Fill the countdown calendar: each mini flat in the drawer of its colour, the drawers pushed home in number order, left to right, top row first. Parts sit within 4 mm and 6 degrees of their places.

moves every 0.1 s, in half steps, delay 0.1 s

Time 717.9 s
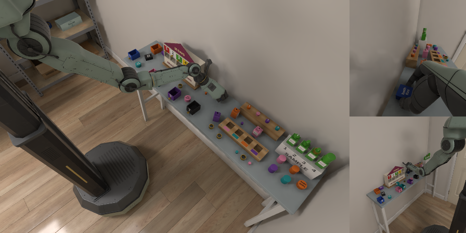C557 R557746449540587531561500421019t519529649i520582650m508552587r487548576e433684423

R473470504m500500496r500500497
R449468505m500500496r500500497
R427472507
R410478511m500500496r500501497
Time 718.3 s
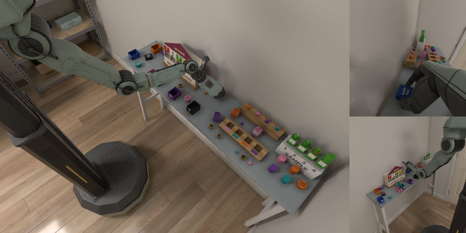C557 R552740449540587530561500421019t519529649i521582650m508552582r487548573e427689422

R402484515
R399486515
R395490517m500501498r500501498
R394490522
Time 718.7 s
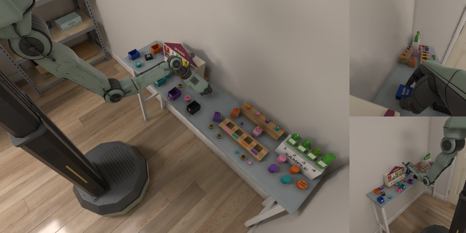C557 R531736452540586530561500421019t519529649i521582650m508552578r487549570e410699419

R396490526
R398490530500500500500m500501499r499502499
R398492535
R400492539
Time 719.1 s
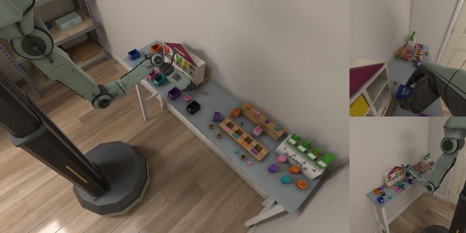C557 R508733457541586530561499421019t519529649i521582650m508553576r487551568e394705415

R402492546
R406492552
R410494558502498501500
R414494564502496501500
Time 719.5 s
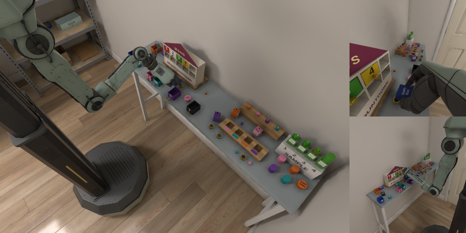C557 R487731467541586530561499420020t519529649i521582650m508554576r486552567e384707412

R417496569
R419498573
R422498576
R425498578502498501500
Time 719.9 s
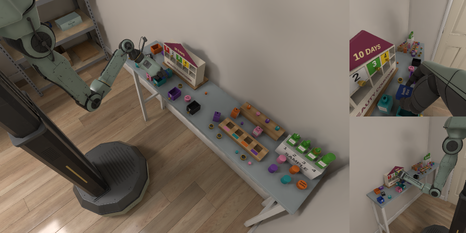C557 R468730481541586531562499421020t519529649i521582650m508554576r486552567e380707414

R427500582
R428502584500498503500t502511498
R430500585
R432498586
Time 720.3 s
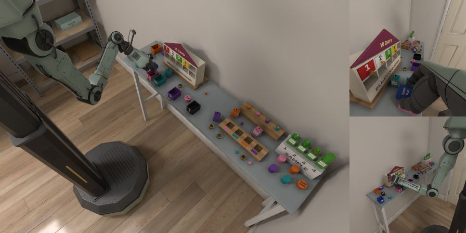C557 R450730500540586532562500422020t520529649i521582650m508554576r486552567e380704427

R432498586
R431496583
R430494582500500503500
R430494582
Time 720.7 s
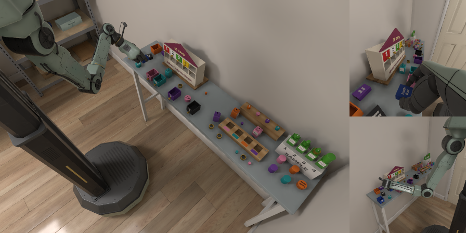C557 R435730519540586531562500422020t520529649i521582650m508554576r486552567e377699441

R432496579500502503500
R437498573
R448504560
R459510547
